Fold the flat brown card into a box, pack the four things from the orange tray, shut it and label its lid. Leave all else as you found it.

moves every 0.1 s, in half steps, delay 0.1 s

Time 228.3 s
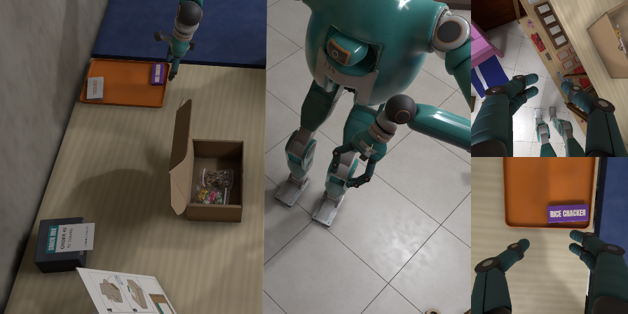C554 R454770538473596502497497600063t500459645i512539646m488539647e488681600 L583756421459589478422478558035t500527645i512475646m488474646e680721426

R435556559499498494500
R462546535
R488530513
R500514500500500500500
hold
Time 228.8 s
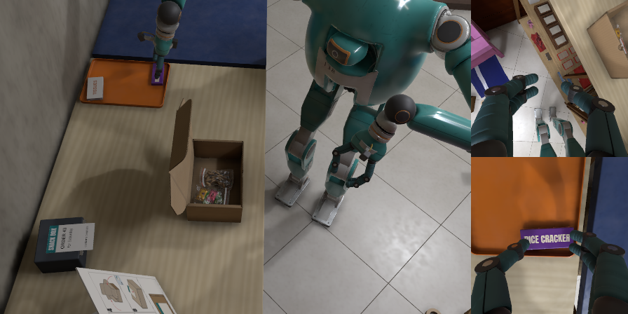C554 R445780546475597501496498600063t500459645i512539646m488539647e488683600 L583756421459589478421478558035t500527645i512475646m488474646e680721426

R502500500
hold
R500500500
R496502499
R491504498500502500500
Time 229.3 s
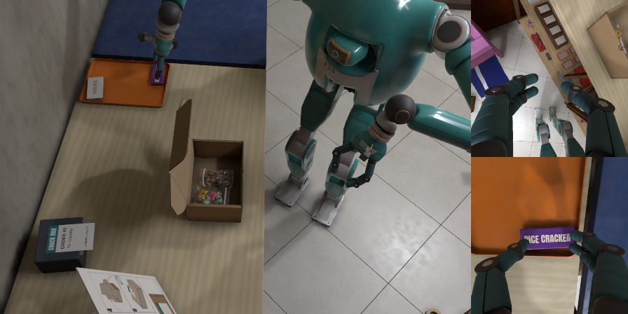C554 R445781546475597501496498600063t500459645i512539646m488539647e488683600 L583756421459589478421478558035t500527645i512475646m488474646e680721426

R489506498
R494506499500502500500
R498506500
R500508500
R500508500
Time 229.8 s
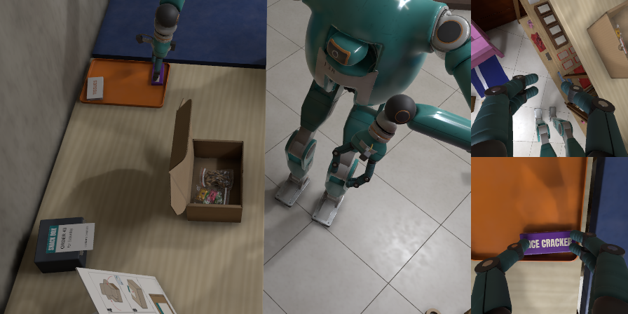C554 R444782546476597502498498600063t500459645i512539646m488539647e487684598 L583756421459589478421478558035t500527645i512475646m488474646e680721426

R500508500
R500500500
Rt500499500
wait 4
R500504498
R499506496
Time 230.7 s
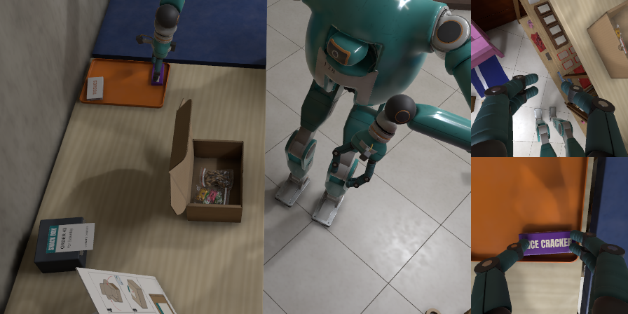C554 R444783546475597502498498600064t500459645i512539646m488540647e487684598 L583756421459589478421478558035t500527645i512475646m488474646e680721426

R495506487
R487506476
R483506471
R484504473
R490494484t500498501
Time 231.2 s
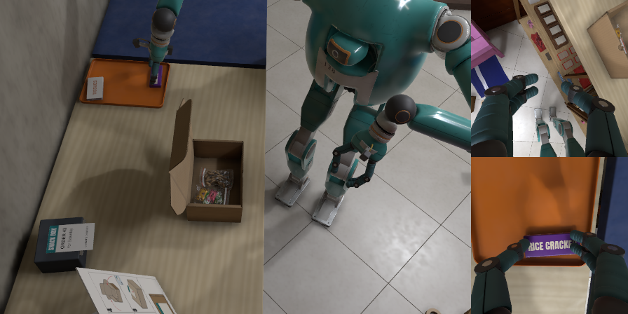C554 R441783540476597502497497600064t500459645i512539646m488541646e484686594 L583756421459589478421478558035t500527645i512475646m488474646e680721426

R496480493500500500500t500499500
R498458498
R500446500t500501500
R502462500
hold
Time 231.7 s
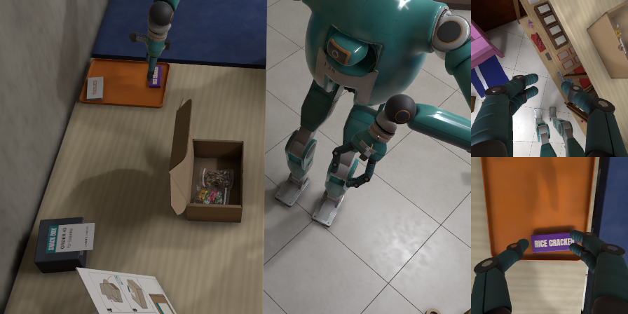C554 R441773539476597502497497600064t500459646i512539646m488540647e486683596 L583756421459589478421478558035t500527645i512475646m488474646e680721426

hold
hold
R508494509t500496500i500505500m500504500
R517490515500498500500t500487500i500513500m500513500
R517490515t500480500i500520500m500520500
R510494510t500483500i500517500m500517500
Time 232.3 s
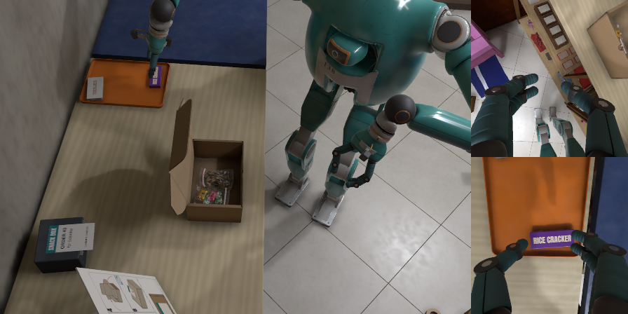C554 R443772541476597502496497600080t500451646i512548647m488548647e488682599 L583756421459589478421478558035t500527645i512475646m488474646e680721426

hold
hold
hold
hold
R500520500
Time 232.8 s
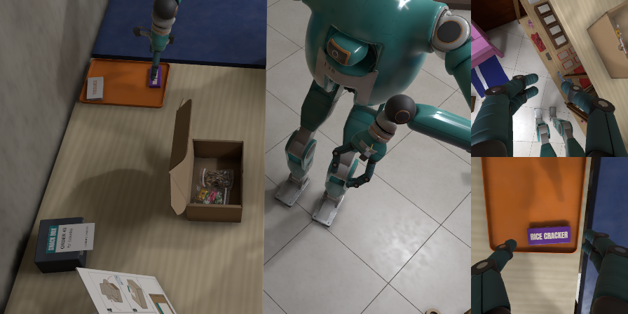C554 R444772542476597502496497600106t500438646i512561647m488561647e488682600 L583756421459589478421478558035t500527645i512475646m488474646e680721426

R498540500500498500500
R498550500
R498546500
R500536500
R500524500
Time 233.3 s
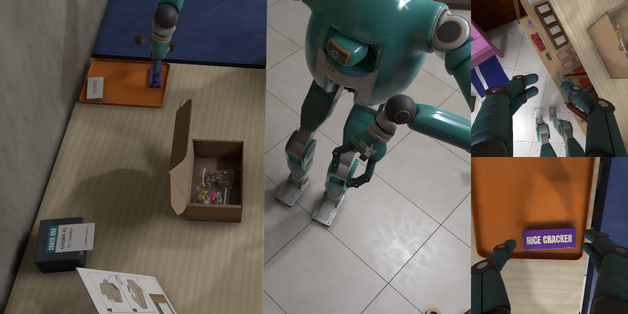C554 R443782542476597502496497600107t500437646i512561647m488561647e485685596 L583756421459589478421478558035t500527645i512475646m488474646e680721426

R501514496
R500510492
R500512492
R501516496
hold
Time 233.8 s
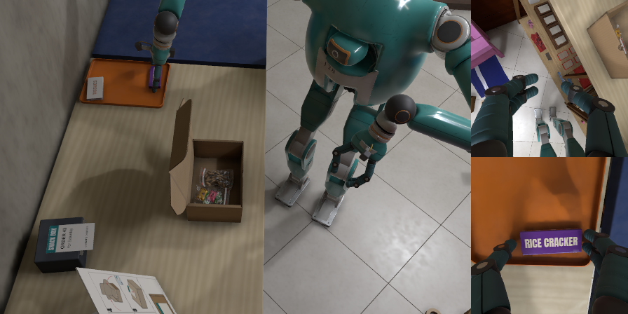C554 R443786541476597501496498600107t500437646i512561647m488561647e484686594 L583756421459589478421478558035t500527645i512475646m488474646e680721426

R500510500
hold
hold
R500504500t500505500i500496500m500497500
R500500500m500496500
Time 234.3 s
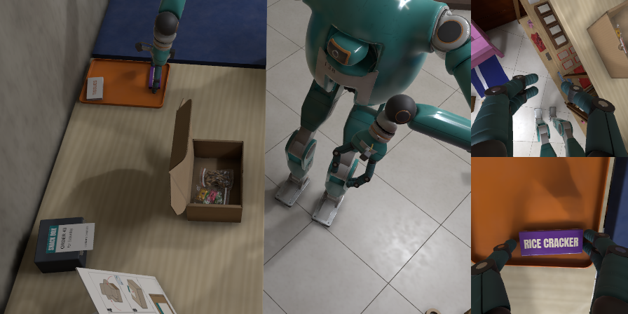C554 R443786540475597500496499600106t500438646i512561647m488561647e484686594 L583756421459589478421478558035t500527645i512475646m488474646e680721426

Rt500505500i500495500m500496500
Rt500504500i500495500m500496500
Ri500495500m500496500
Rt500499500i500495500m500495500
Ri500501500m500500499
R500502500500500500500t500505501i500498500m500499500
